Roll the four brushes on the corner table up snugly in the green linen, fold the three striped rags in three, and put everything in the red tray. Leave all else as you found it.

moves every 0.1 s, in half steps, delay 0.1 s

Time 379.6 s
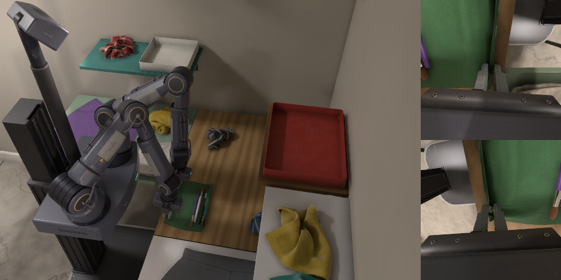C544 R441847490486599503597514479010e421719509 L448847530486599503403486520010e459714551

hold
hold
hold
R499498498 L499496498
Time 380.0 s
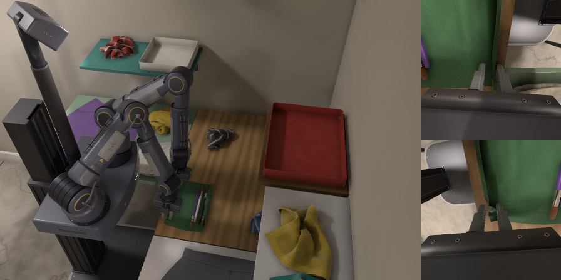C544 R441847490486599503597514479020e421719509 L448847531486599503403486520020e459714551

R499488498501500497500 L500486500499500498500
R502476499500500496505 L500476500500500496505
R502470499499500494500 L501472497499500494500
R499472498 L501474497
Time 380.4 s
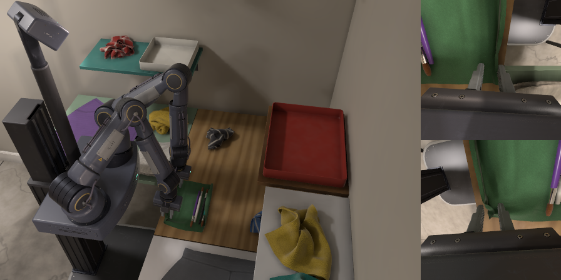C544 R442844490488599503597512479025e420717509 L449844531488599503403488520025e458711552

R499484498 L502482499
hold
hold
hold
